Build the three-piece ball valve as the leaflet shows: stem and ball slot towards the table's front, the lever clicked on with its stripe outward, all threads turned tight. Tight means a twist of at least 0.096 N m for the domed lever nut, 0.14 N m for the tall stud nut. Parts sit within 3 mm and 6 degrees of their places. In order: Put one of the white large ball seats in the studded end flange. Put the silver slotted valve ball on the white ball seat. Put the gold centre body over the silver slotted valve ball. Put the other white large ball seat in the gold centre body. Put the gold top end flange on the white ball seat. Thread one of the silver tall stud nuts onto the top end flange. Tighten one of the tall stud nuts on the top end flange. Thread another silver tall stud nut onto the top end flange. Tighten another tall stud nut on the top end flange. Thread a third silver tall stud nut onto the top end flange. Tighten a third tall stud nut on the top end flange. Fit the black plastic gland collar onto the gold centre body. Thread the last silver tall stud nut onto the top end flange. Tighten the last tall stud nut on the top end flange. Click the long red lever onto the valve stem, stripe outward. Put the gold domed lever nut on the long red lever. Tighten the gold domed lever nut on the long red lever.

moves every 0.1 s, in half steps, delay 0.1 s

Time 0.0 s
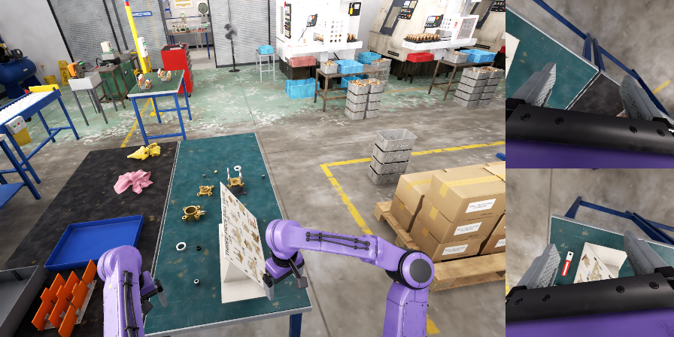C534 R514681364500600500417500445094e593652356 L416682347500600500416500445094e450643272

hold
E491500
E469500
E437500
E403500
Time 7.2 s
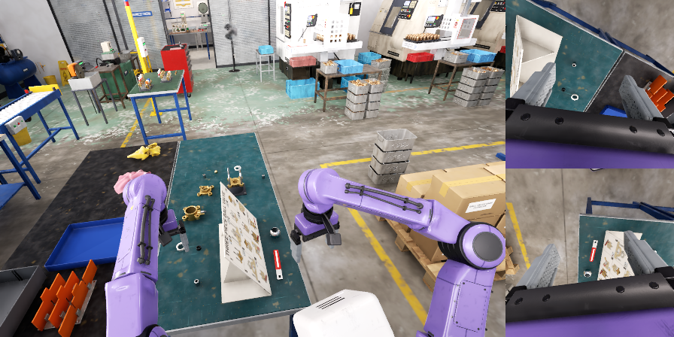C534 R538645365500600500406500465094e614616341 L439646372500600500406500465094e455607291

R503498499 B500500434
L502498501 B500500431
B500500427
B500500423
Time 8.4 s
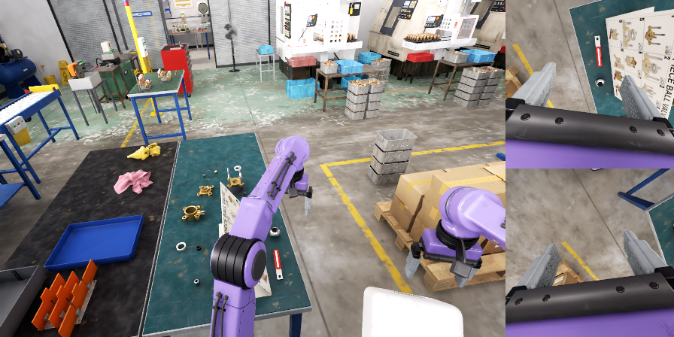C534 R605645339500600500405500533094e648616271 L533646407500600500406500533094e493607335

B500500409
B500500410
B500500410
B500500412
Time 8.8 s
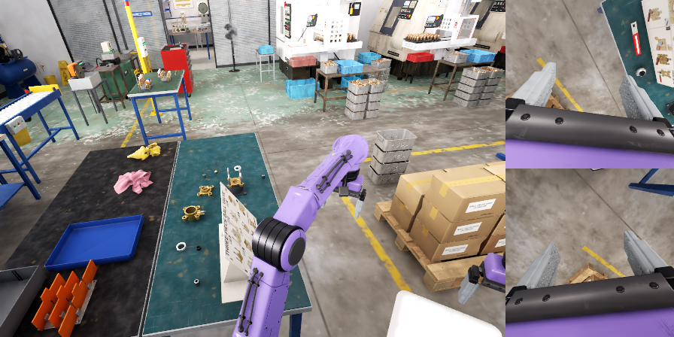C534 R623645318500600500417500556094e647616242 L571646402500600500417500556094e514607343

B500500414
B500500417
B500500419
B500500422
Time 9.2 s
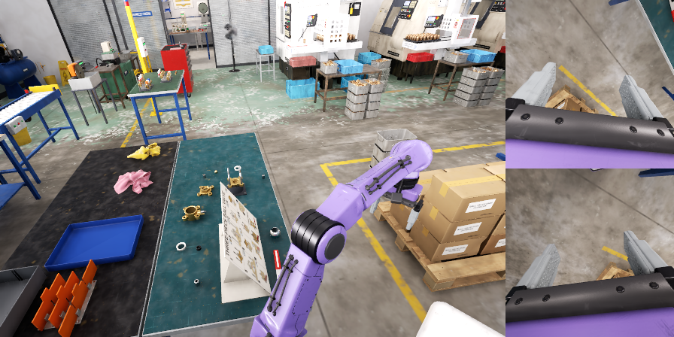C534 R634645295500600500433500574094e639616216 L604646390500600500433500574094e534607345

B500500426
B500500431
B500500435
B500500439
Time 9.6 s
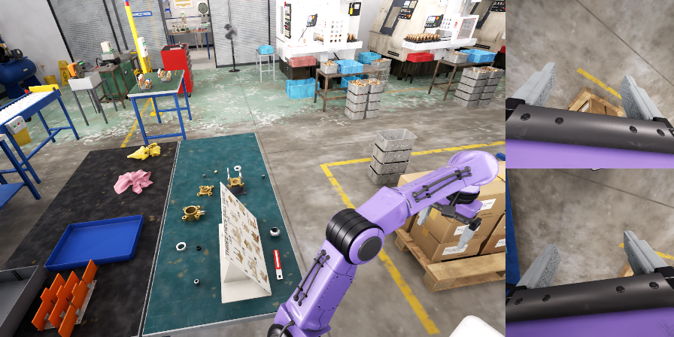C534 R640645275500600500449500586094e628616195 L629646373500600500449500586094e552607343

L498500503 B500500444
B500500449
R499500502 B500500454
L497500501 B500500460
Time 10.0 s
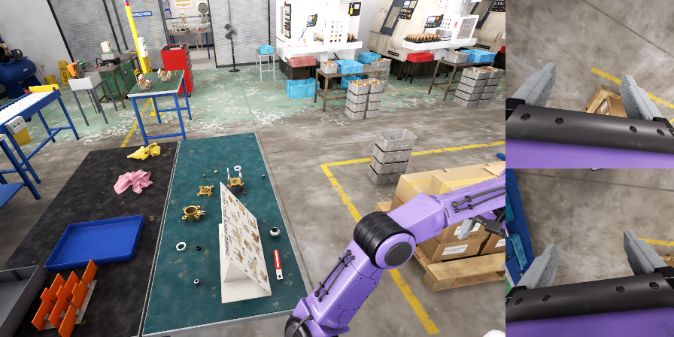C534 R641645259500600500462500593094e618616182 L644646358500600500463500593094e564607340

L497498501 B500500466
B500500472
B500500478
R499500502 L499500502 B500500485
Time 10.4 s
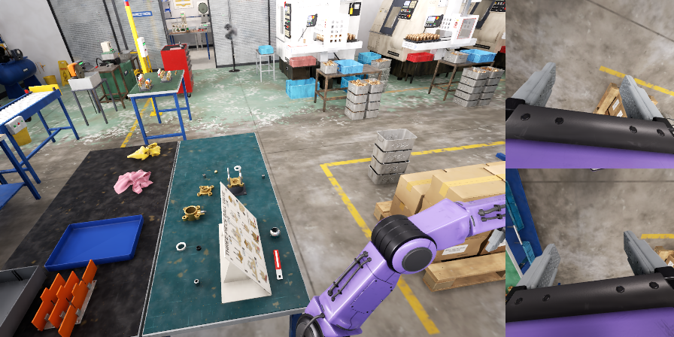C534 R640645250500600500470500595094e611616175 L652646348500600500471500596094e570607337

R499500504 L499500504 B500500491
hold
B502500501
B505500504
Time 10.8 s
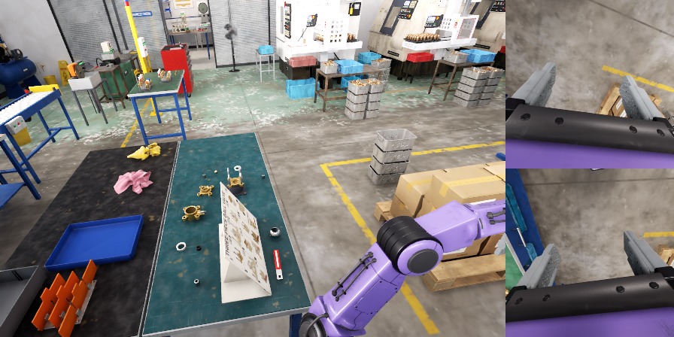C534 R640645248500600500472500596094e610616174 L653646347500600500472500596094e572607337

B509500507
B513500510
B517500513
L502502501 B520500516
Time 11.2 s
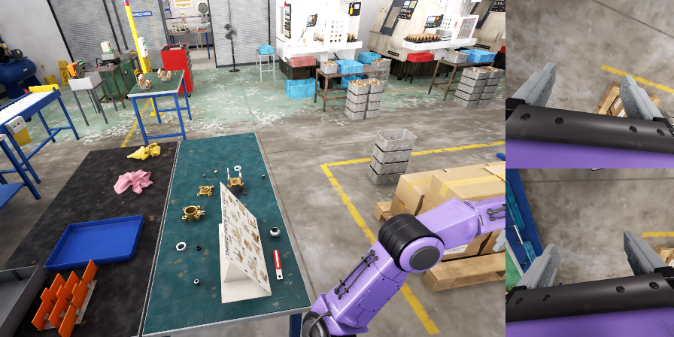C534 R645645252500600500469500595094e617616178 L656646351500600500470500595094e575607339

B523500518
B527500520
L499500502 B530501522
B534501526
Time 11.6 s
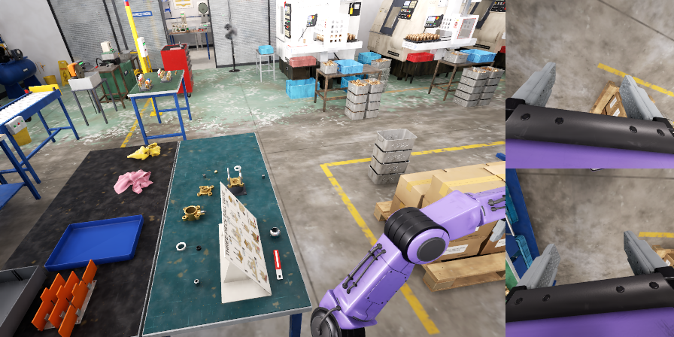C534 R655645262500600500464500593094e631616186 L661645361500600500465500594094e580607344

R503500503 B537501527
B540501528
B543501531
B546501534
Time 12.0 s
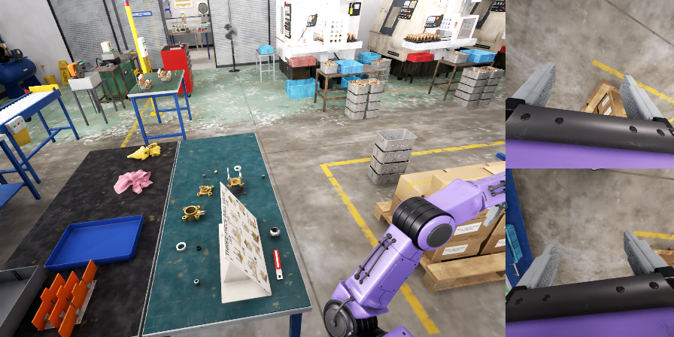C534 R670645277500600500457500590094e652616199 L667646376500600500457500590094e588607353

B549502536
B552502539
B555502539
B557502540
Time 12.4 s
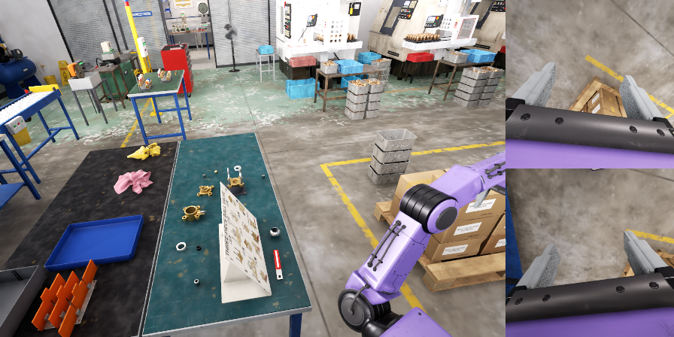C534 R687645298500600500447500585094e678616219 L674646397500600500448500585094e598607365

B560502544
B562503546
B564503547
B566503548
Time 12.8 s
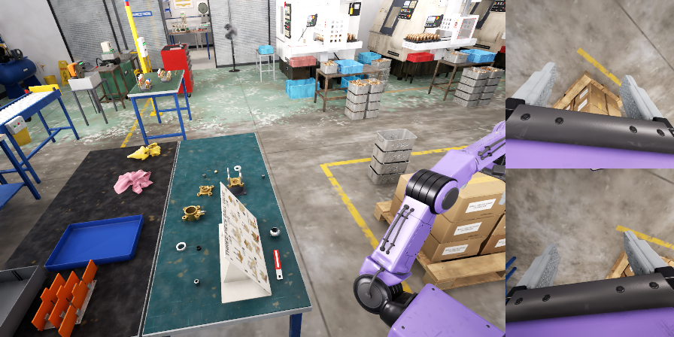C534 R705645326500600500436500577094e706616247 L679646422500600500437500577094e607607381

B569503549
L499500501 B571504551
B572504552
B574504553
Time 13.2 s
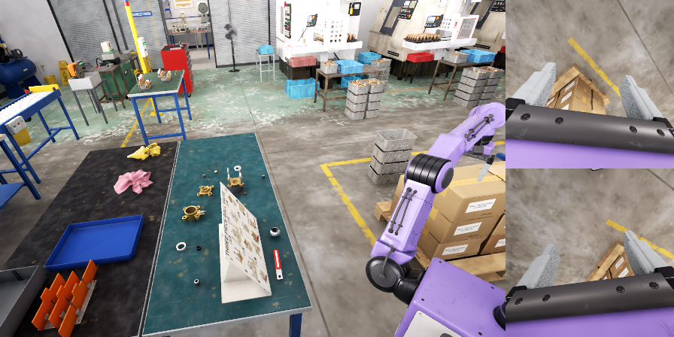C534 R720645361500600500426500567094e733616282 L680646452500600500426500567094e615607401

B575504553
B577504555
B578504556
B579504557
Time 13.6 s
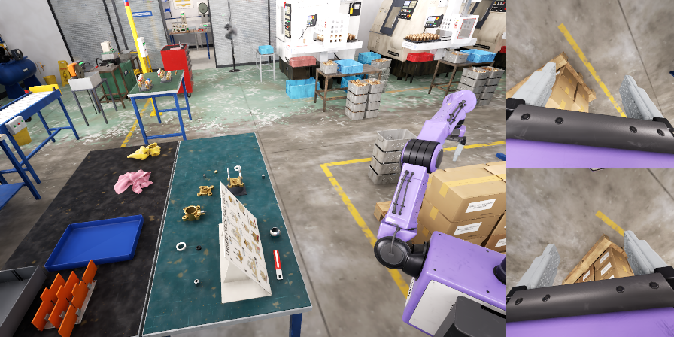C534 R731645400500600500416500555094e756616325 L677646484500600500416500555094e621607423

B579505557
B580505558
L496500500 B580505558
B581505557
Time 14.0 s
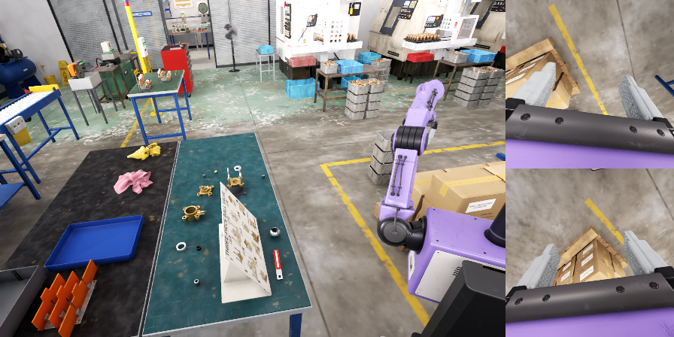C534 R735645443500600500408500540094e773616373 L668646516500600500408500540094e623607447

B581505558
B581505557
B581505557
B581505557
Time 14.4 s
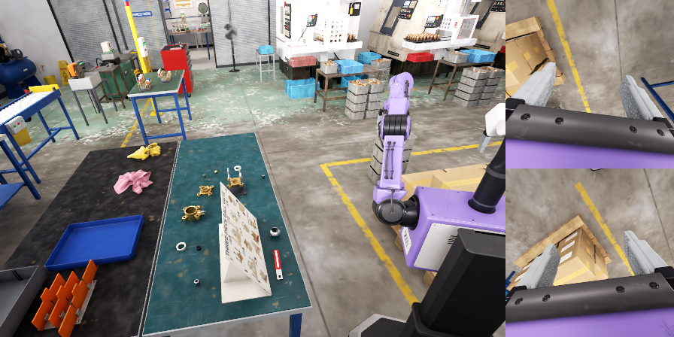C534 R732645487500600500403500523094e781616424 L654646547500600500403500524094e621607471

B580505557
B580505557
B579504555
B578504554
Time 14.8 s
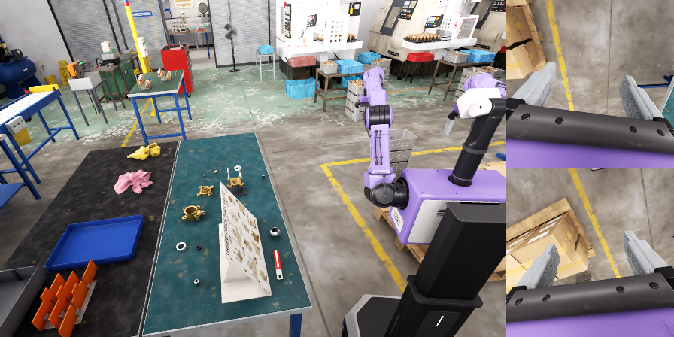C534 R722645529500600500400500507094e781616475 L634646575500600500400500507094e615607495

B577504554
B576504554
B574504552
B572504551
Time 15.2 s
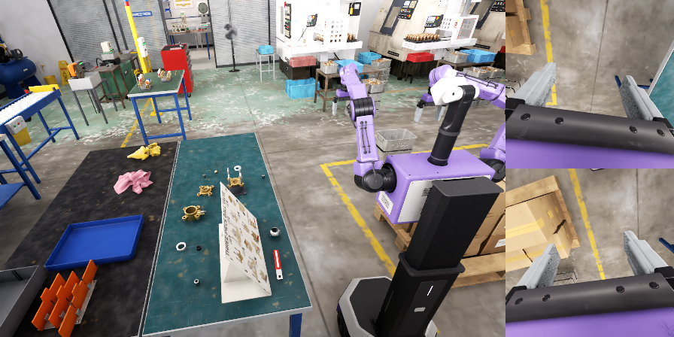C534 R706645567500600500400500491094e772616523 L612646598500600500400500491094e606607516

B571504550
B569503548
B567503546
B565503545
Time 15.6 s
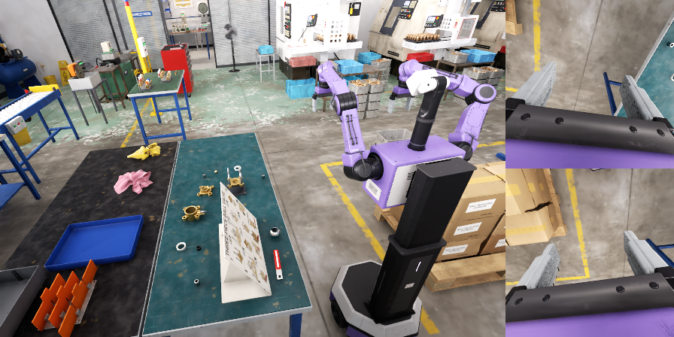C534 R686645598500600500403500476094e758616565 L588646616500600500403500477094e594607533

B563503544
B561502542
B559502540
B556502539
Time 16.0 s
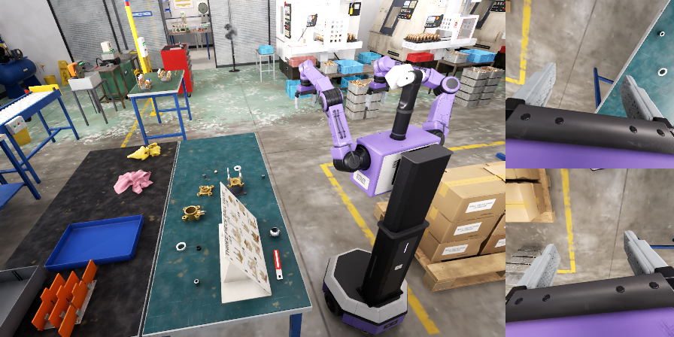C534 R664645624500600500407500464094e741616600 L565646629500600500407500464094e582607548

B553502537
L501500498 B550502534
B547501532
B544501530
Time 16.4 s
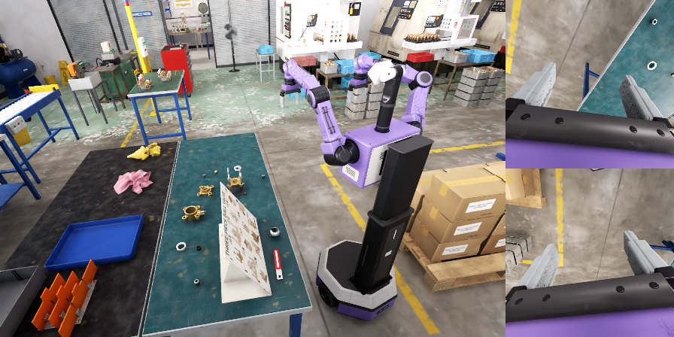C534 R644645643500600500411500454094e723616627 L545646637500600500411500454094e571607558

B541501529
B539501528
B535501524
B532501522
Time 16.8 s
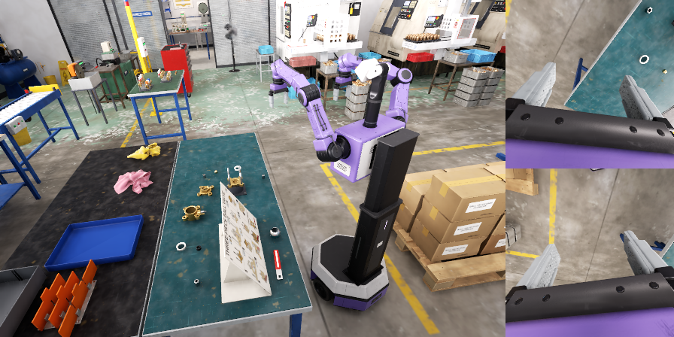C534 R628645656500600500415500447094e707616646 L530646642500600500415500447094e561607565

L501498498 B528500519
B525500516
R504500498 L504498501 B522500515
B518500514
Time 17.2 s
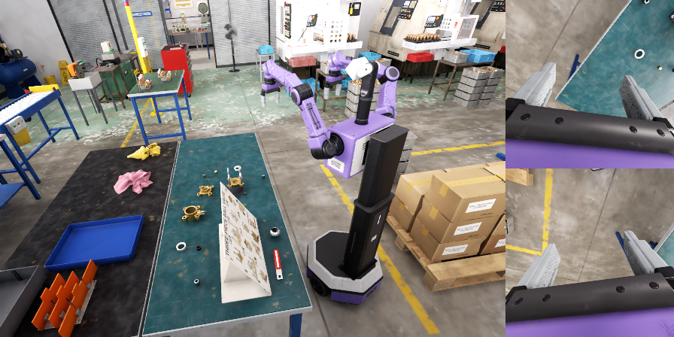C534 R617645663500600500418500443094e696616658 L519646645500600500418500443094e555607570

B514500511
R501498498 B511500509
B508500508
hold
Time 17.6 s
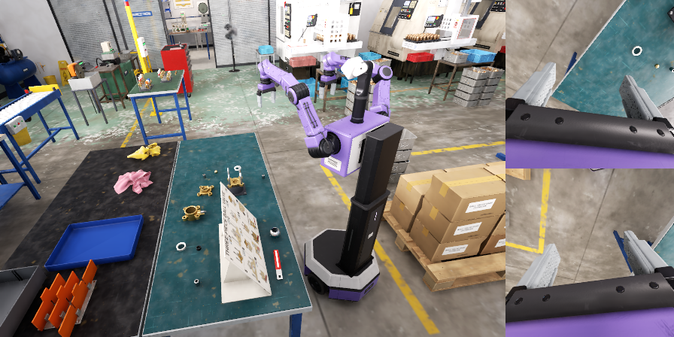C534 R611645667500600500419500441094e691616664 L515646646500600500419500441094e552607572

B502500505
B504500510
B509500519
L496502499 B513500529
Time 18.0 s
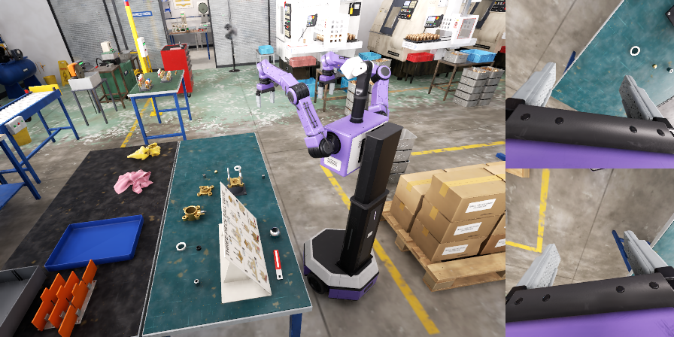C534 R608645667500600500421500439094e687616666 L512645644500600500421500439094e550607571

R493502502 B518501537
B522501545
R496500499 L496500499 B526501552
L497500497 B529502559
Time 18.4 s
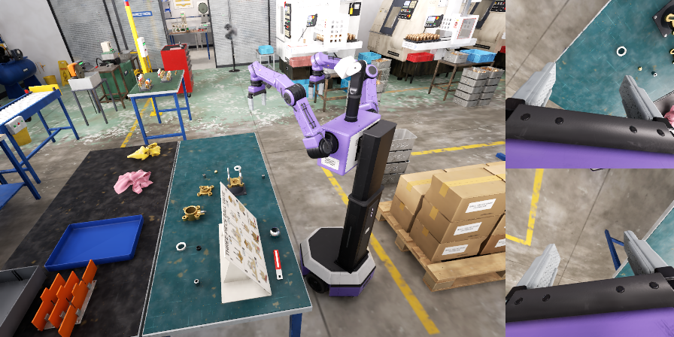C534 R589645669500600500430500429094e668616679 L497646634500600500429500429094e545607567

B532502567
B535502572
B537503576
R496500498 B539503581
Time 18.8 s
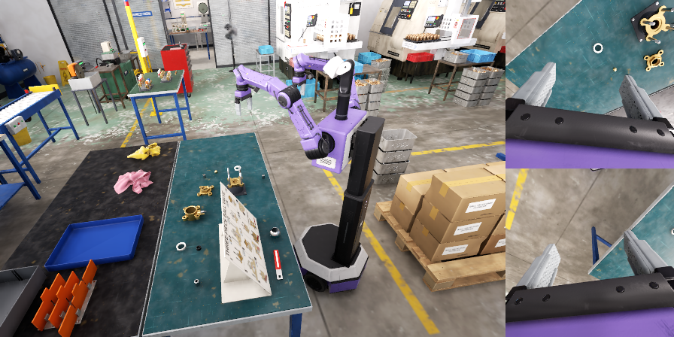C534 R559645668500600500446500416094e635616693 L476646614500600500445500416094e537607558

B540503584
B541503585
B541503587
B541503586
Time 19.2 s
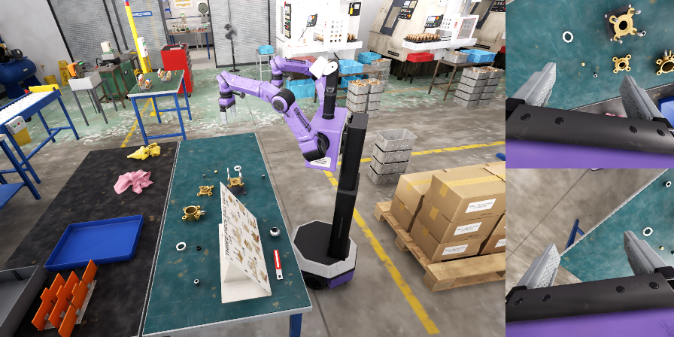C534 R524645658500600500467500405094e592616701 L457646586500600500467500406094e529607546

B540503584
B539503582
B537503578
B535503573
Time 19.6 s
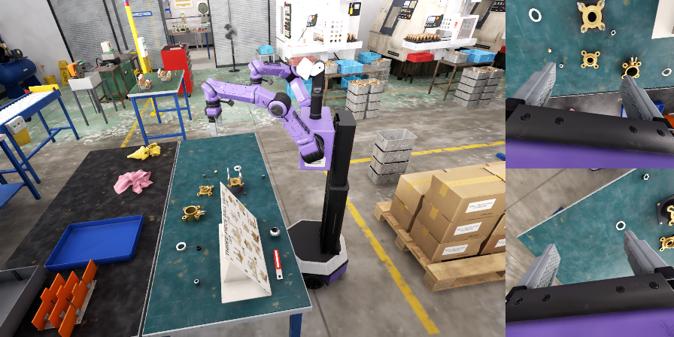C534 R494645641500600500491500400094e550616698 L446646555500600500490500400094e525607533

B532503566
B529502559
R504500502 B525502551
B522502544
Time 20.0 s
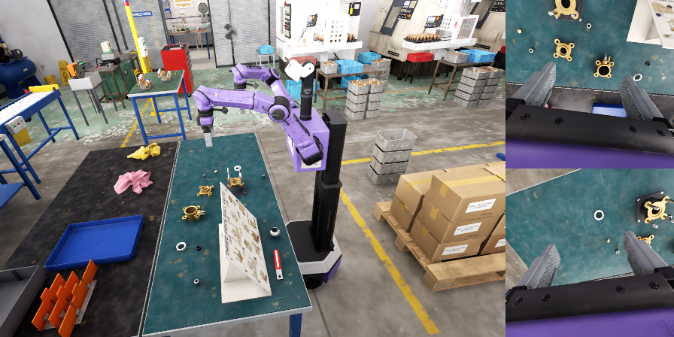C534 R475645623500600500508500400094e520616690 L442646530500600500508500400094e524607523

B518501537
L502498502 B513501527
B508501518
R503498505 B504501511
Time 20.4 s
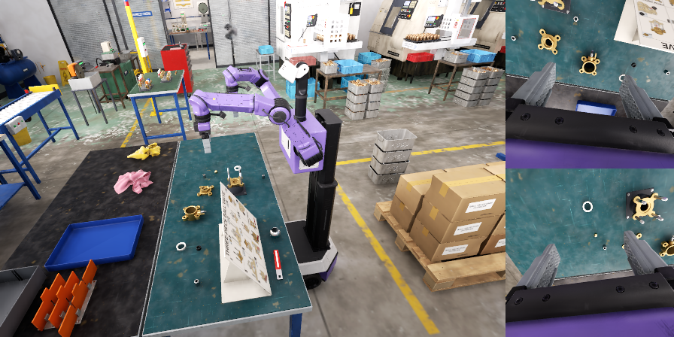C534 R466645614500600500516500401094e506616684 L441646518500600500516500401094e524607519

L503498505
L501498504
hold
hold
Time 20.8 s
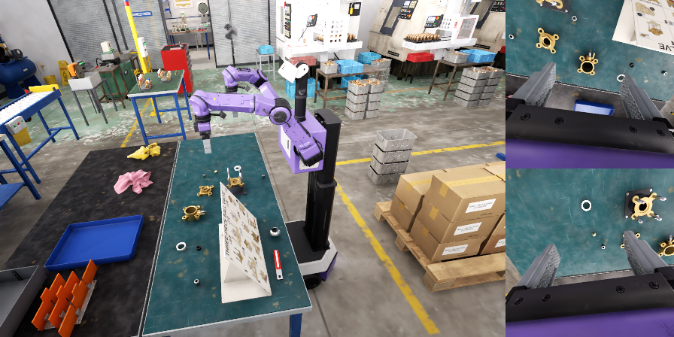C534 R467645614500600500517500401094e505616684 L442646518500600500516500401094e524607519

hold
hold
hold
hold
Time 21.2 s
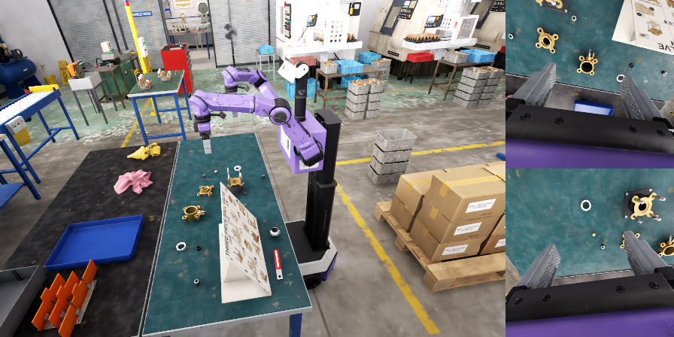C534 R466645614500600500517500401094e505616684 L442646518500600500517500401094e524607518

R500520502500500500472 B500500500
R498544502
R495586503
R495620507500502500500e471554536
